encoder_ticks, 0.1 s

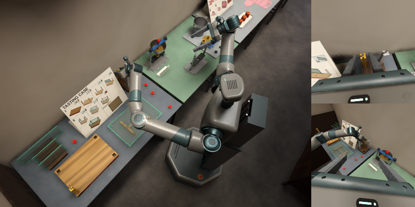R joints 125 79 -46 133 -60 96 52, 350 -334 434, 72 34 -60, 34 -93 -13, 128. L joints 88 3 -76 74 -130 72 51, 818 -133 150, 66 -25 -71, -36 -93 0, 45. Torso joints 617. Base. Camera 305 724 1437, 11 -47 -87, -94 -33 6
3471,2950,1522,3556,1360,3140,2636,128,3049,2085,1181,2892,568,2872,2623,45,617,0,0,2048

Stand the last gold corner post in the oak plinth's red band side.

3472,2950,1522,3556,1360,3139,2636,128,3043,2081,1177,2878,562,2859,2618,45,617,0,0,2048
